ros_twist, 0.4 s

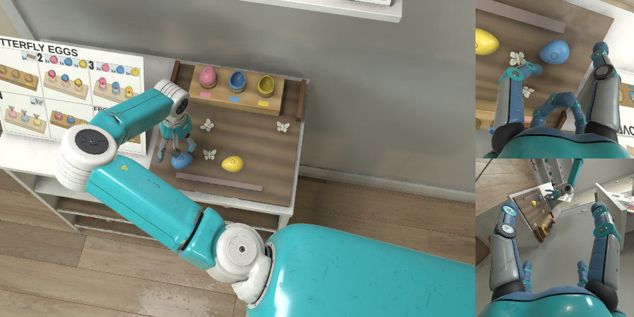R 425 -189 383, -9 95 -29, 90 20 38, 126, tips 0 -73 123, 72 0 123, 0 72 123, -72 0 123. L 363 509 87, -1 0 -100, -90 43 1, 44, tips 0 75 123, 34 0 124, 0 17 79, -35 0 123. Base. Camera -126 234 1221, 39 9 -92, 26 -97 1

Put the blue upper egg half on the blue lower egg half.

right_twist: {linear: {x: -0.001, y: 0.000, z: 0.000}, angular: {x: 0.00, y: 0.00, z: 0.00}}
right_gripper: {position: 0.126}
right_thumb: {thumb_x: 0.000, thumb_y: 0.000, thumb_z: 0.000}
right_index: {index_x: 0.000, index_y: 0.000, index_z: 0.000}
right_middle: {middle_x: 0.000, middle_y: 0.000, middle_z: 0.000}
right_ring: {ring_x: 0.000, ring_y: 0.000, ring_z: 0.000}
left_twist: {linear: {x: -0.048, y: -0.006, z: -0.059}, angular: {x: 0.00, y: -0.01, z: -0.20}}
left_gripper: {position: 0.045}
left_thumb: {thumb_x: 0.000, thumb_y: 0.000, thumb_z: 0.000}
left_index: {index_x: 0.000, index_y: 0.000, index_z: 0.000}
left_middle: {middle_x: 0.000, middle_y: 0.000, middle_z: 0.000}
left_ring: {ring_x: 0.000, ring_y: 0.000, ring_z: 0.000}
cmd_vel: {linear: {x: 0.000, y: 0.000}, angular: {z: 0.000}}
